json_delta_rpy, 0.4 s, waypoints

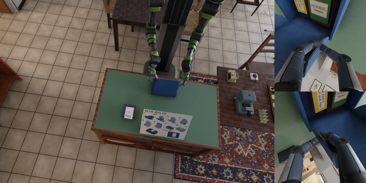R 525 -118 152, 57 41 -71, -7 89 46, 0, tips 0 -6 143, 12 5 146, -12 11 147. L 525 114 151, 58 -40 -71, 6 89 -45, 0, tips 0 6 143, 12 -5 146, -12 -10 147. Base. Camera 1424 -253 1797, -43 -1 -90, -13 99 5

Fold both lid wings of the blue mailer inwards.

{"right": {"position": {"x": -14.6, "y": 6.1, "z": -14.6}, "rotation": {"roll": 3.4, "pitch": -10.9, "yaw": -3.6}, "thumb": {"thumb_x": 0.0, "thumb_y": 18.1, "thumb_z": -9.0}, "index": {"index_x": 0.0, "index_y": -15.0, "index_z": -7.8}, "middle": {"middle_x": 0.0, "middle_y": -26.0, "middle_z": -15.0}}, "left": {"position": {"x": -15.3, "y": -7.9, "z": -14.3}, "rotation": {"roll": -3.5, "pitch": -10.4, "yaw": 3.7}, "thumb": {"thumb_x": 0.0, "thumb_y": -16.2, "thumb_z": -8.0}, "index": {"index_x": 0.0, "index_y": 16.4, "index_z": -8.7}, "middle": {"middle_x": 0.0, "middle_y": 26.0, "middle_z": -15.0}}, "base": {"forward": -0.1, "left": 0.0, "turn_left": 0.0}}
